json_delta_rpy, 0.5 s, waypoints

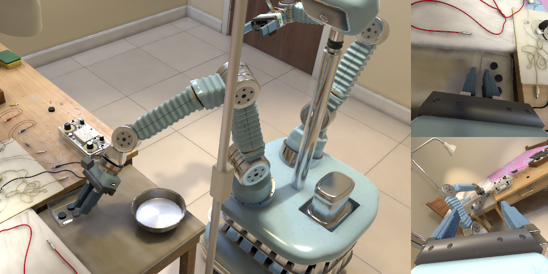R 315 -61 889, -6 100 -7, 92 2 -39, 94. L 214 707 644, 7 65 -75, 99 -11 -1, 18. Camera -572 1119 1568, 52 -59 -62, -71 -70 7

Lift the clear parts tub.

{"right": {"position": {"x": -0.8, "y": -0.6, "z": 0.3}, "rotation": {"roll": 0.0, "pitch": -0.1, "yaw": 0.0}}, "left": {"position": {"x": 1.4, "y": 4.2, "z": -10.0}, "rotation": {"roll": 0.3, "pitch": -0.1, "yaw": 0.4}}}
